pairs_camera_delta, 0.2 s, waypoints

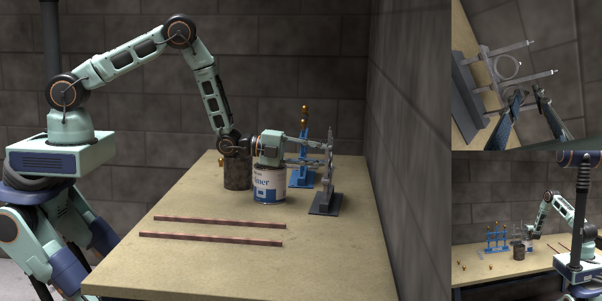R 279 13 1597, 96 14 -24, 7 -97 -25, 31. Base. Camera 533, 0 -97 -23

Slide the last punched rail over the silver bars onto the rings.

position x=+0 y=+0 z=+0
